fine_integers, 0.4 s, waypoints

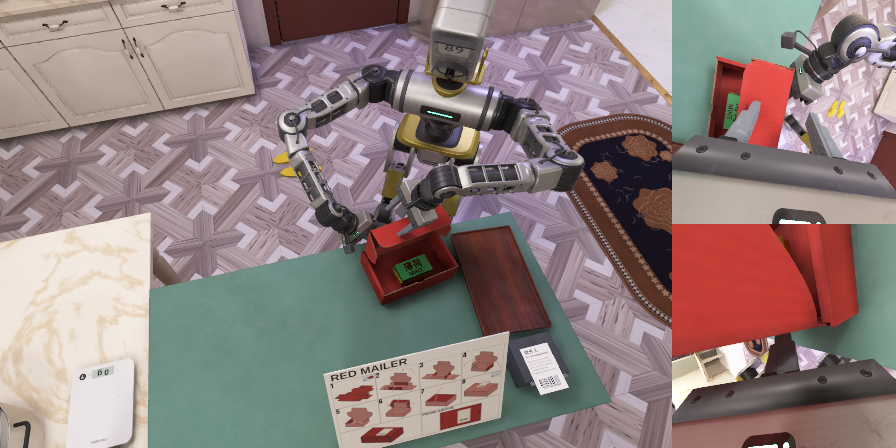R 451 -65 851, -22 67 -71, 50 -55 -67, 0. L 477 -20 1039, 5 -42 -91, -71 -65 26, 65. Base. Camera 1049 57 1960, -47 -21 -86, -35 93 -3
45096,-6543,85103,-22469,-7249,-10,0,47683,-2038,103889,25431,-10493,3001,6467,0,0,0

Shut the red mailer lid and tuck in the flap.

45100,-6531,85093,-22466,-7253,-2,37,52527,2347,97633,26942,-11813,4611,5467,-2,1,-1
